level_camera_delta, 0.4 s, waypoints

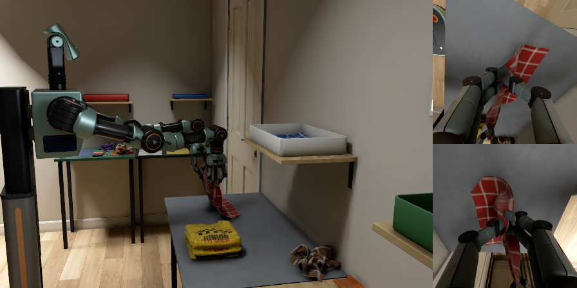R 3 488 1682, 0 99 13, -97 3 -25, 0, tips 0 -5 146, 12 6 146, -12 4 147. L -77 486 1884, 9 99 -9, 86 -3 52, 0, tips 0 3 144, 12 -3 148, -12 -2 147. Base. Camera 1413, 0 18 98, 100 -1 0

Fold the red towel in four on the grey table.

R485517491t500525485i500483491m500479488 L483518491t500478486i500522487m500521488
